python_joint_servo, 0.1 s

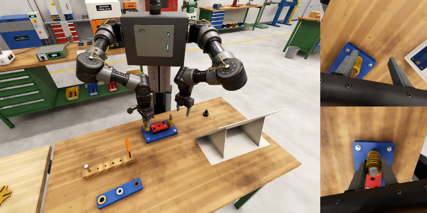R joints 84 0 -117 107 -66 -13 63, 379 -32 969, 0 0 -100, -74 -68 0, 31. L joints 82 17 -126 141 -70 -34 -8, 271 190 982, 0 0 -100, 61 79 0, 65. Torso joints 923. Base. Camera 987 122 1624, -76 -8 -64, -10 99 -1
right.servo_j([1.463, 0.001, -2.044, 1.863, -1.145, -0.233, 1.095])
right.gripper.move(0.031)
left.servo_j([1.429, 0.301, -2.198, 2.455, -1.220, -0.596, -0.134])
left.gripper.move(0.065)
torso.move(0.923)
base.move(0.000, 0.000, 0.000)

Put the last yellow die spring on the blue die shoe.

right.servo_j([1.407, -0.004, -2.073, 1.806, -1.114, -0.273, 1.046])
right.gripper.move(0.001)
left.servo_j([1.429, 0.302, -2.198, 2.455, -1.219, -0.597, -0.134])
